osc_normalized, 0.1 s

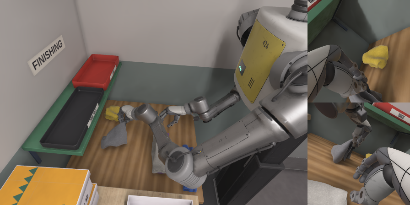R 391 -117 112, 37 16 -91, 92 -15 35, 26, tips 15 30 134, 25 72 135, 7 72 135, -11 72 131. L 624 -94 139, 35 -3 -94, -66 70 -27, 0, tips 17 -41 135, 26 -53 135, 7 -54 137, -11 -51 131. Base. Camera 437 574 885, 3 -75 -66, -100 -8 4

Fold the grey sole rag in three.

[0.000, 0.000, 0.000, 0.000, 0.000, 0.000, 0.49, 0.000, 0.000, 0.000, 0.000, 0.000, 0.000, 0.000, 0.000, 0.000, 0.000, 0.000, 0.000, -0.029, 0.025, 0.078, -0.020, -0.014, 0.042, 1.00, 0.000, 0.000, 0.000, 0.000, 0.000, 0.000, 0.000, 0.000, 0.000, 0.000, 0.000, 0.000, 0.000, 0.000, 0.000]
